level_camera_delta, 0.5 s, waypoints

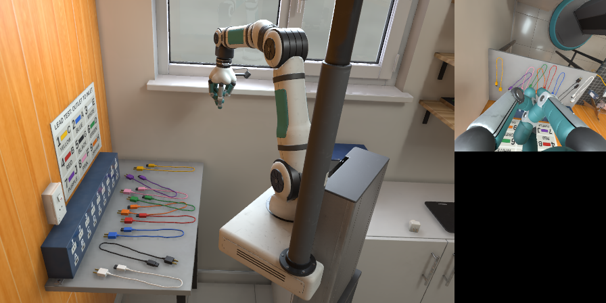R 1 524 1351, -3 100 -3, -64 -4 -76, 17, tips 0 22 112, -21 10 85, 12 17 147, 3 -5 130, -20 -6 147. Base. Camera 944, 3 48 88, 100 -5 0

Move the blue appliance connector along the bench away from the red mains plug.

R431573431472564528508t500506489i501497509m500500500r505494493l500500500 B500500500
